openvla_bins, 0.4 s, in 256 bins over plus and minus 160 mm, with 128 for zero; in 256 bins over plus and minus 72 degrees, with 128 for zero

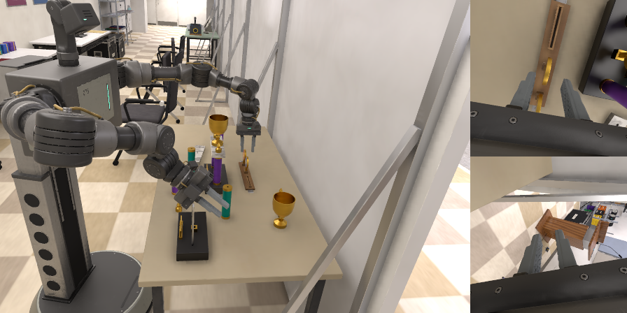R -39 144 889, 76 63 14, 65 -74 -19, 22. L 59 -34 1534, -4 97 25, -99 0 -14, 40. Base. Camera 786, 7 -89 -45

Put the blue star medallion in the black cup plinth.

128 128 128 128 128 128 50 128 133 129 127 129 128 92 128 128 128
